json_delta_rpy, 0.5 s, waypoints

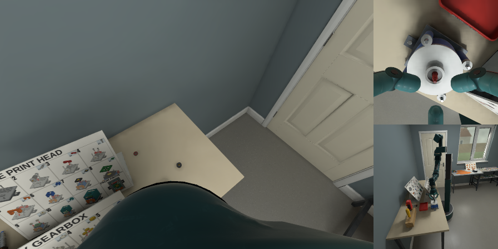R -16 604 120, 1 0 -100, 43 -90 0, 40, tips 0 -28 136, 24 14 136, -24 14 137. Base. Camera 100 -16 785, 55 -13 -82, -23 -97 0

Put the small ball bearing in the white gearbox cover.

{"arm": {"position": {"x": 28.6, "y": 8.0, "z": 16.4}, "rotation": {"roll": 0.0, "pitch": 0.2, "yaw": -3.0}, "grip": 0.24, "thumb": {"thumb_x": 0.0, "thumb_y": 4.0, "thumb_z": -1.0}, "index": {"index_x": -2.5, "index_y": -1.5, "index_z": -1.5}, "middle": {"middle_x": 2.5, "middle_y": -1.5, "middle_z": -1.5}}}
